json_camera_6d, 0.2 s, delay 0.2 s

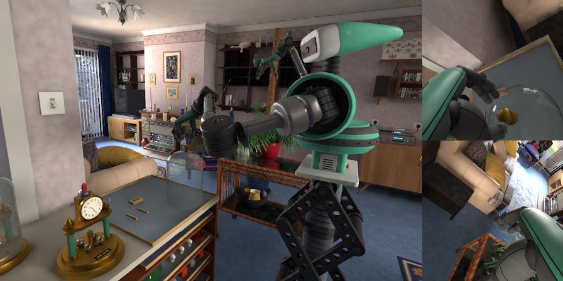R 328 -371 1368, -3 97 23, -85 -14 50, 96, tips 15 -12 123, 21 106 124, 4 106 125, -13 107 122, -28 104 102. L -113 -5 1012, -4 97 22, 96 10 -26, 36, tips 14 -21 124, 23 -73 125, 7 -72 125, -10 -40 66, -21 -39 60. Base. Camera 1332, 4 -97 -22
{"right": {"position": [0.328, -0.371, 1.368], "rotation": [-0.522, 0.181, -0.834, -0.853, -0.142, 0.503], "gripper": 0.096, "thumb": [0.015, -0.012, 0.123], "index": [0.021, 0.106, 0.124], "middle": [0.004, 0.106, 0.125], "ring": [-0.013, 0.107, 0.122], "little": [-0.028, 0.104, 0.102]}, "left": {"position": [-0.113, -0.005, 1.012], "rotation": [0.276, -0.204, 0.939, 0.960, 0.101, -0.260], "gripper": 0.036, "thumb": [0.014, -0.021, 0.124], "index": [0.023, -0.073, 0.125], "middle": [0.007, -0.072, 0.125], "ring": [-0.010, -0.040, 0.066], "little": [-0.021, -0.039, 0.060]}, "base": [0.000, 0.000, 0.000]}

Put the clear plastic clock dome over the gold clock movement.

{"right": {"position": [0.328, -0.371, 1.368], "rotation": [-0.522, 0.181, -0.834, -0.853, -0.142, 0.503], "gripper": 0.096, "thumb": [0.015, -0.012, 0.123], "index": [0.021, 0.106, 0.124], "middle": [0.004, 0.106, 0.125], "ring": [-0.013, 0.107, 0.122], "little": [-0.028, 0.104, 0.102]}, "left": {"position": [-0.112, 0.016, 1.015], "rotation": [0.277, -0.205, 0.939, 0.960, 0.101, -0.261], "gripper": 0.036, "thumb": [0.015, -0.021, 0.124], "index": [0.023, -0.073, 0.125], "middle": [0.007, -0.073, 0.125], "ring": [-0.010, -0.040, 0.066], "little": [-0.021, -0.039, 0.059]}, "base": [0.000, 0.000, 0.000]}
